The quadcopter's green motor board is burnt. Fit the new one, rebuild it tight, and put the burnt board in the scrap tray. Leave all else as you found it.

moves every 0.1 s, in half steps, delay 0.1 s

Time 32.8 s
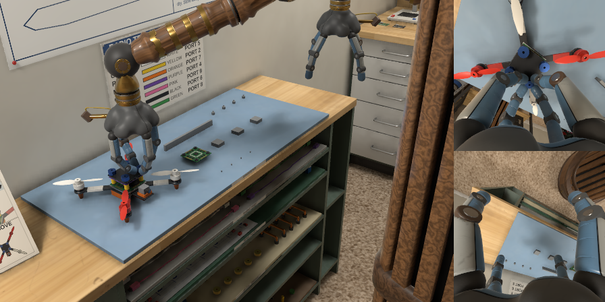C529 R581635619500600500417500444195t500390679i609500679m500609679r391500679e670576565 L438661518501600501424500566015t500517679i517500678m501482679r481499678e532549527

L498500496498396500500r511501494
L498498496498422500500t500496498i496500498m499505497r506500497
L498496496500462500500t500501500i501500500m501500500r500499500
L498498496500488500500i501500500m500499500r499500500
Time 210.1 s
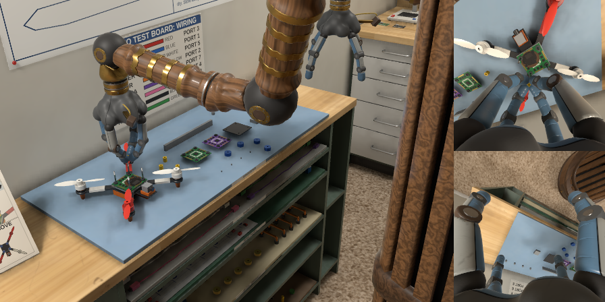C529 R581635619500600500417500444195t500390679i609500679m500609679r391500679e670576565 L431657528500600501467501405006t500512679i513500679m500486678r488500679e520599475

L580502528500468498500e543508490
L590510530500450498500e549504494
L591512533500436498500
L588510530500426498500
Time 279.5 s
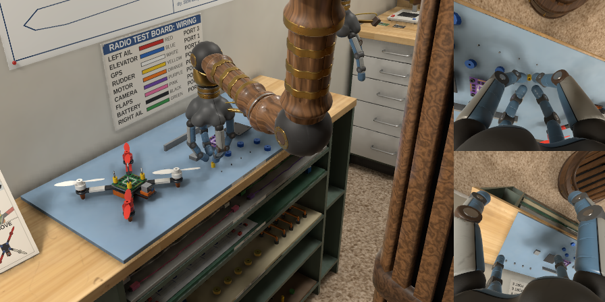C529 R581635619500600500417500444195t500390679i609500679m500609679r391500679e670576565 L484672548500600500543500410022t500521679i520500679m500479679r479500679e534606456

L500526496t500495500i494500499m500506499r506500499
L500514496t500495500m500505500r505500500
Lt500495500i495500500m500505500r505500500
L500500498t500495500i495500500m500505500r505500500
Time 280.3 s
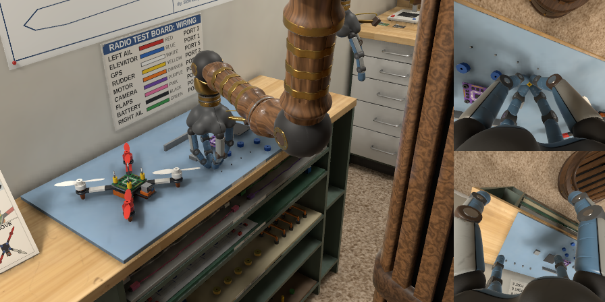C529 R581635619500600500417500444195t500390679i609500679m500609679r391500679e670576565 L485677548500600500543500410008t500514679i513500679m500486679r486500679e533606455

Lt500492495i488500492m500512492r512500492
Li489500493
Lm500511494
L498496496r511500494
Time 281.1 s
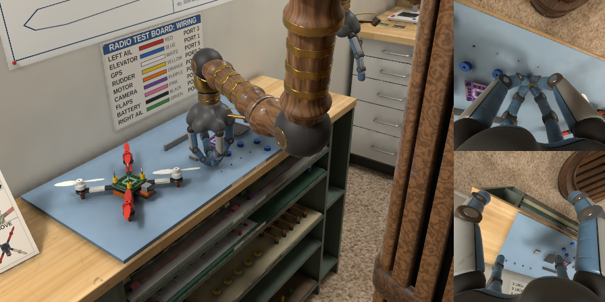C529 R581635619500600500417500444195t500390679i609500679m500609679r391500679e670576565 L484674548500600500543500410006t500513678i512500678m500487679r487500678e533607455

L485442493500508500500e506496519
L463440485500516500500e504494524
L442448475500522500500
L423462467498528500500
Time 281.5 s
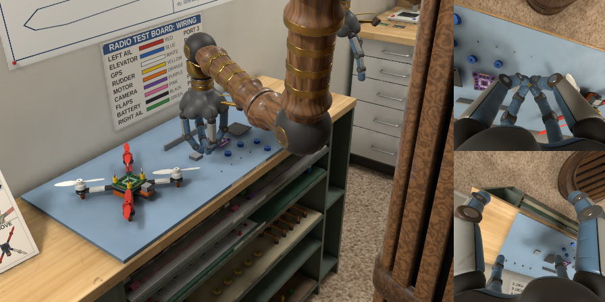C529 R581635619500600500417500444195t500390679i609500679m500609679r391500679e670576565 L477662545500600501532501405006t500513678i512500678m500487679r487500678e533606457

L411476464498534500500
L405482461500540500500
L405484459500542500500
L405486461500542502500
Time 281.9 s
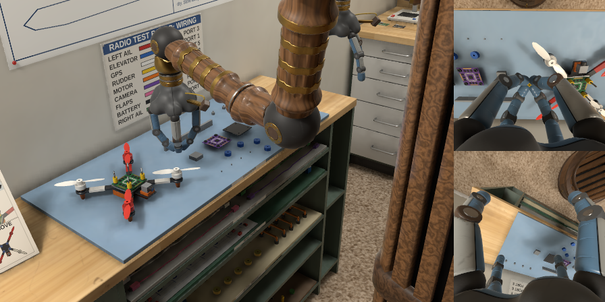C529 R581635619500600500417500444195t500390679i609500679m500609679r391500679e670576565 L459658539501600500508500400006t500513678i512500678m500487679r487500678e529605461

L407490461500540502500
L413494464500536502500e467486533
L419496466500532502500e469486531
L434498472500526502500e472488523
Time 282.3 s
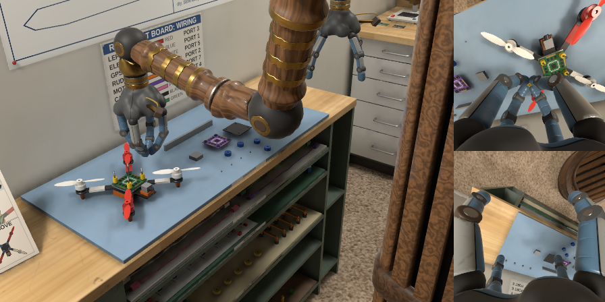C529 R581635619500600500417500444195t500390679i609500679m500609679r391500679e670576565 L440656531501600500478501402006t500513678i512500678m500487679r487500678e521602467

L448500475500518502500e474490516
L465500485502512502500e483492510
L481502490
L492502495500502502500
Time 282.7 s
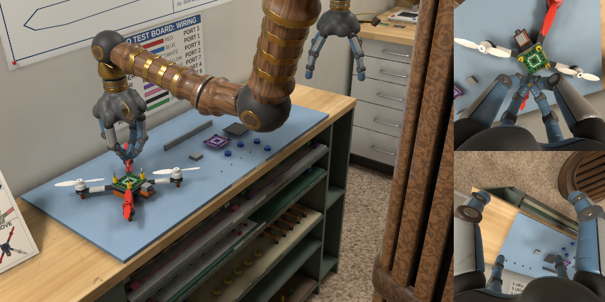C529 R581635619500600500417500444195t500390679i609500679m500609679r391500679e670576565 L429656527501600501466501406006t500513678i512500678m500487679r487500678e516600471

hold
hold
Li490501495m500512493
hold
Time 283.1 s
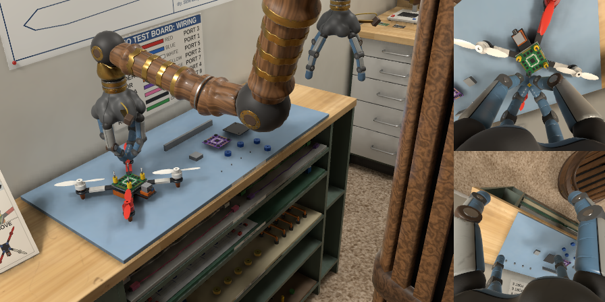C529 R581635619500600500417500444195t500390679i609500679m500609679r391500679e670576565 L429657527500600500466500406006t500513678i512500678m500487678r487500678e516600471

hold
hold
L500502496
L500506496
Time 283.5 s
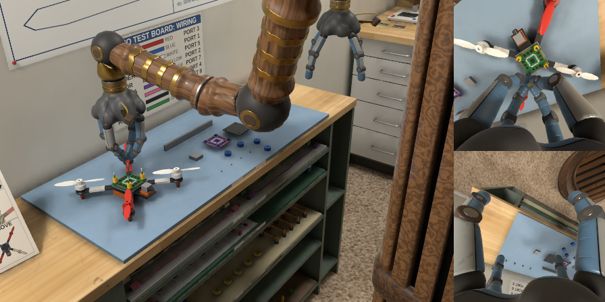C529 R581635619500600500417500444195t500390679i609500679m500609679r391500679e670576565 L429657527500600500466500406006t500513678i513500678m500487678r487500678e516600471

L500508496
L500510498
L500510498
L500510498
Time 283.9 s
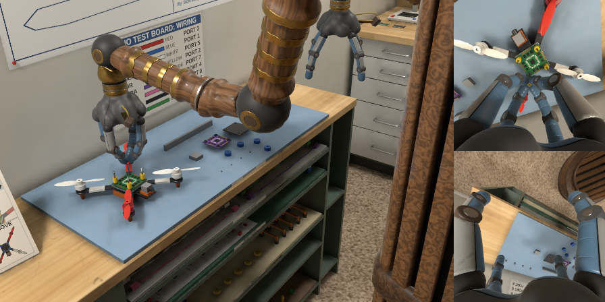C529 R581635619500600500417500444195t500390679i609500679m500609679r391500679e670576565 L429659527500600500466500406006t500513678i513500678m500487678r487500678e516600470

hold
L500502496
hold
hold
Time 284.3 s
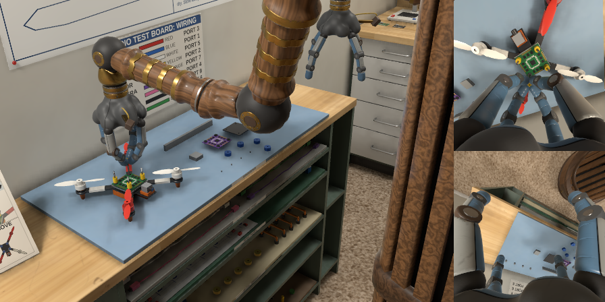C529 R581635619500600500417500444195t500390679i609500679m500609679r391500679e670576565 L429660527500600500466500406006t500513678i513500678m500487678r487500678e516601470

L498500498
hold
hold
L500502498
L500506498
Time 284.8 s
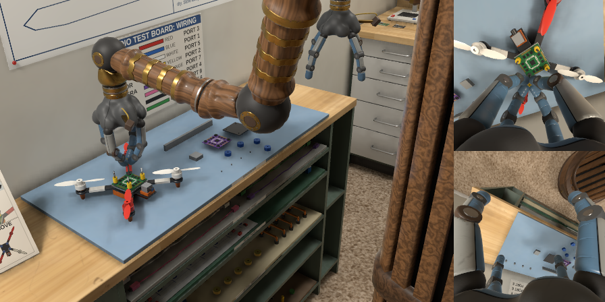C529 R581635619500600500417500444195t500390679i609500679m500609679r391500679e670576565 L429660527500600500466500406006t500513678i513500678m500487678r487500678e516601470

L500516496
L500522496
L500524498
L500522498t500495497i492500495m501508495r508499495
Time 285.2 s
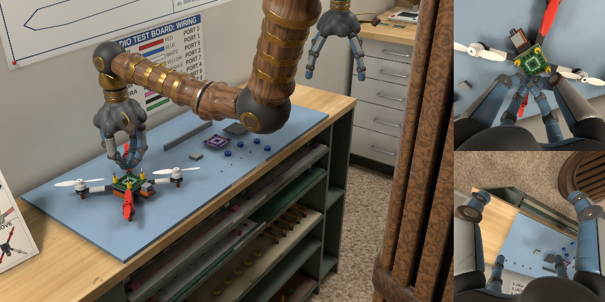C529 R581635619500600500417500444195t500390679i609500679m500609679r391500679e670576565 L429663527500600500466500406006t500513678i513500678m500487678r487500678e516601470

L500518496t500498499i497500498m500503498r503500498
L500510496t500501500i501500500m500499500r499500500
L500504498t500501500i501500500m500499500r499500500
Lt500502500i502500500m500498500r498500500
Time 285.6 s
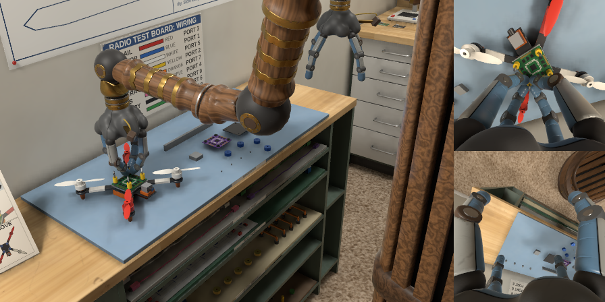C529 R581635619500600500417500444195t500390679i609500679m500609679r391500679e670576565 L429668527500600500466500406008t500514678i514500679m500486678r486500678e516601469

Lt500502500i502500500m500498500r498500500
Lt500504500i504500500m500497500r497500500
Lt500503500m500497500
L498498496i503500500r498500500
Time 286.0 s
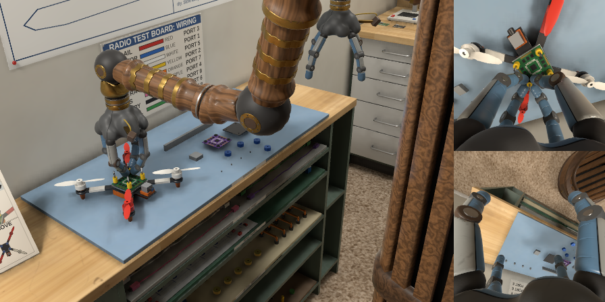C529 R581635619500600500417500444195t500390679i609500679m500609679r391500679e670576565 L429668527500600500466500406013t500517679i516500678m500484678r483500678e516601469

L498494496t500501500m500498500
L500490498r499500500
L500482498
L500474498t500503500i503500500m500496500r496500500
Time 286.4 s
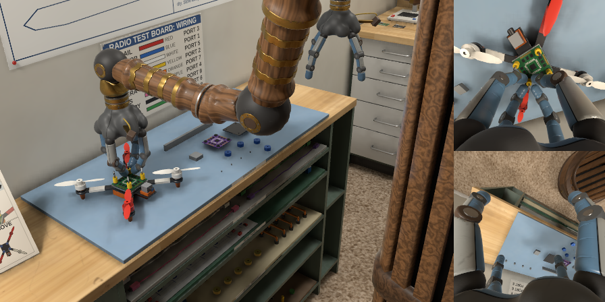C529 R581635619500600500417500444195t500390679i609500679m500609679r391500679e670576565 L429666527500600500466500406018t500519678i519500678m500481678r482500678e516601469

L500462496t500509500i509500500m500491500r491500500
L502454500t500514500i514500500m500486500r486500500
L517458516t500517501i518500501m500483501r483500501
L537470532500502500500t500517501i519500501m500481501r481500501e514494519
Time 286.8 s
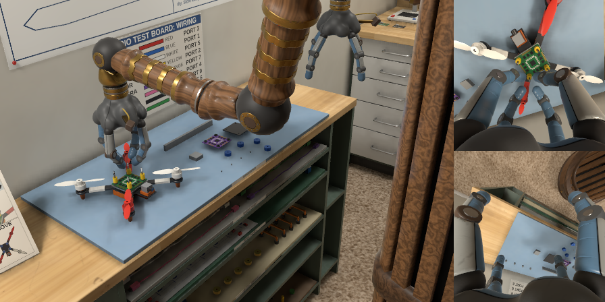C529 R581635619500600500417500444195t500390679i609500679m500609679r391500679e670576565 L429659527500600500466500406034t500527678i526500678m500474678r474500678e516601470

L556488547500506500500t500517500i519500500m500481500r481500500
L567502558500508500500i513500500m500487500r487500500
L570510563500510500500
L574512567500512498500
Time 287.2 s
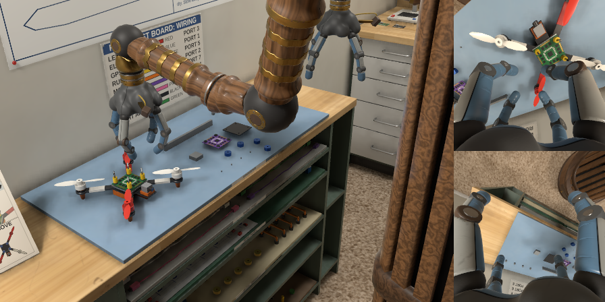C529 R581635619500600500417500444195t500390679i609500679m500609679r391500679e670576565 L440656537500600500462500407075t500548679i547500679m500453679r453500679e520601471

L574514567500512498500
L574514567500514498500
L574516567500514500500e523488528
L574516567502514500500e525488530
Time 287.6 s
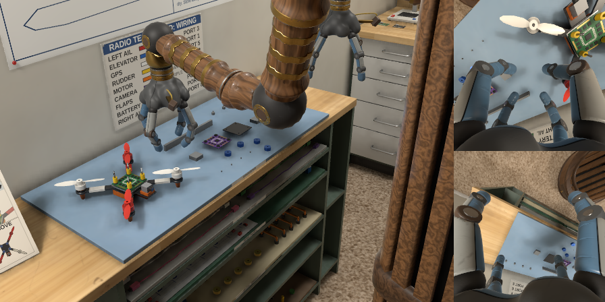C529 R581635619500600500417500444195t500390679i609500679m500609679r391500679e670576565 L456659553500600500454500411080t500550679i550500679m500451679r451500679e524600474

L576514567502516498500
L574514565502516500500
L568512563502512500500
L561512554502510500500
